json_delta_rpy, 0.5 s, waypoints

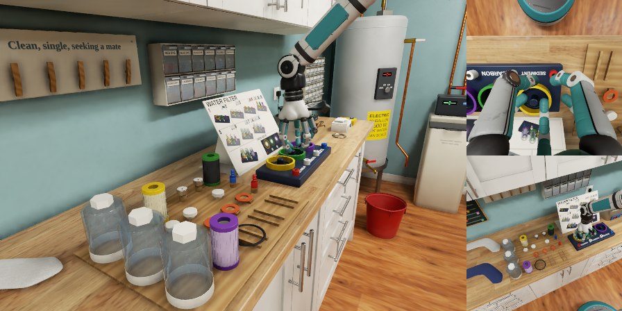R 641 108 130, -12 -3 -99, 68 73 -10, 46, tips 0 -29 147, 28 -9 147, 24 34 147, -13 18 147, -38 -13 146. Base. Camera 168 903 416, 66 -68 -33, -72 -69 -3

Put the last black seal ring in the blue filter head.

{"arm": {"position": {"x": -75.3, "y": 174.7, "z": -27.9}, "rotation": {"roll": 1.2, "pitch": -5.7, "yaw": -0.1}, "index": {"index_x": 0.6, "index_y": 0.0, "index_z": 0.1}, "middle": {"middle_x": 0.4, "middle_y": -0.3, "middle_z": 0.1}, "ring": {"ring_x": 0.2, "ring_y": 0.0, "ring_z": 0.0}, "little": {"little_x": -0.5, "little_y": -0.4, "little_z": -0.1}}}
